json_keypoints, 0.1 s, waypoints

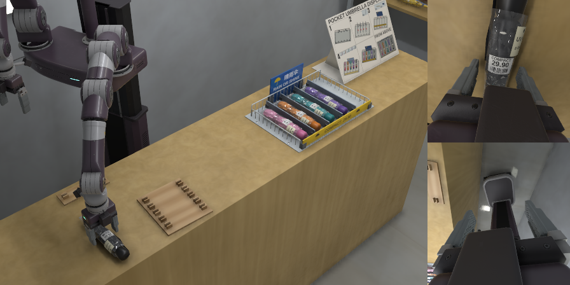R 348 -39 1209, 0 0 -100, 0 -100 0, 94. L 529 443 977, 0 1 -100, 93 -36 -1, 72. Base. Camera 1358 1292 2277, -68 -37 -63, -47 88 -1
{"right": {"points": [348.1, -38.5, 1328.8, 347.9, 18.3, 1208.7, 347.9, -95.7, 1208.9]}, "left": {"points": [529.1, 442.1, 1097.2, 571.5, 426.4, 977.0, 485.8, 459.2, 977.5]}, "base": [0.0, 0.0, 0.000]}

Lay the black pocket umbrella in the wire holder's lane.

{"right": {"points": [348.4, -38.4, 1328.7, 348.3, 18.5, 1208.6, 348.3, -95.5, 1208.7]}, "left": {"points": [529.3, 442.3, 1097.4, 553.1, 433.7, 977.3, 504.8, 452.3, 977.5]}, "base": [0.8, -0.3, 0.000]}
